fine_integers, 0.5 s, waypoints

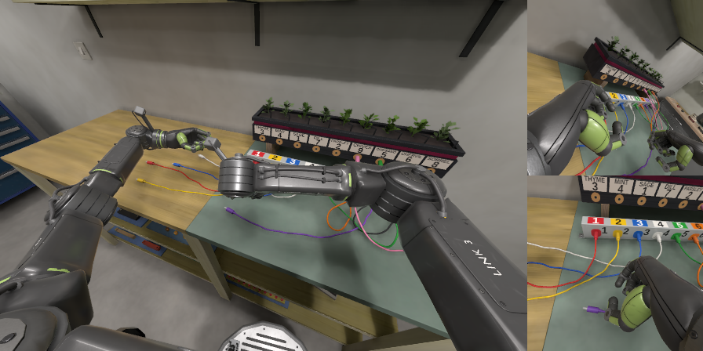R 443 158 105, 12 45 -88, 85 -51 -15, 9, tips 18 30 106, 18 64 108, 7 43 74, -10 40 66, -21 39 59. L 563 310 175, -34 -92 -21, -94 35 -1, 9, tips 18 -30 106, 18 -64 108, 6 -43 74, -10 -40 66, -21 -39 59. Base. Camera 105 20 507, 72 14 -68, 20 -98 0
44338,15832,10522,-24145,-13144,-4675,871,1767,3005,10618,1756,6431,10775,659,4321,7373,-980,4013,6597,-2107,3932,5934,56261,30958,17545,10558,-15442,8680,910,1802,-2979,10587,1753,-6431,10788,588,-4348,7399,-989,-3987,6618,-2126,-3876,5926,0,0,0

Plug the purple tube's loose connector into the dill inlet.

42743,19598,3183,-23547,-14731,-4405,888,1775,3000,10619,1745,6421,10748,657,4330,7392,-985,4003,6596,-2074,3939,5898,56262,30917,17503,10555,-15449,8681,948,1800,-2980,10587,1732,-6407,10784,577,-4355,7399,-993,-3978,6615,-2100,-3878,5927,12,5,1
